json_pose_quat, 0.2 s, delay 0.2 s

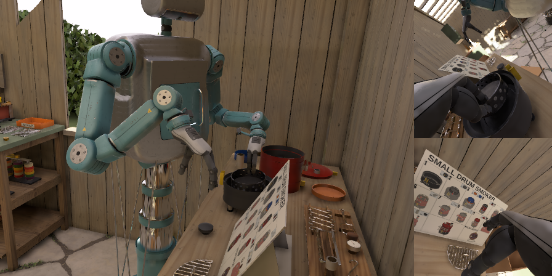R 391 -205 1055, 0 0 -100, 100 0 0, 96, tips 15 -12 123, 21 106 124, 4 106 125. L 286 233 929, 10 -18 -98, -51 84 -21, 0, tips 15 -37 123, 21 -47 124, 4 -50 125. Base. Camera 937 -829 1401, -62 74 -27, 76 65 6
{"right": {"position": [0.391, -0.205, 1.055], "rotation": [0.000, -0.707, -0.707, 0.000], "gripper": 0.096, "thumb": [0.015, -0.012, 0.123], "index": [0.021, 0.106, 0.124], "middle": [0.004, 0.106, 0.125]}, "left": {"position": [0.286, 0.233, 0.929], "rotation": [0.023, -0.267, 0.958, -0.103], "gripper": 0.000, "thumb": [0.015, -0.037, 0.123], "index": [0.021, -0.047, 0.124], "middle": [0.004, -0.050, 0.125]}, "base": [0.000, 0.000, 0.000]}

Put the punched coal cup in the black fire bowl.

{"left": {"position": [0.291, 0.236, 0.913], "rotation": [-0.005, -0.265, 0.961, -0.082], "thumb": [0.023, -0.075, 0.101], "index": [0.017, -0.014, 0.101], "middle": [0.005, -0.041, 0.119]}}
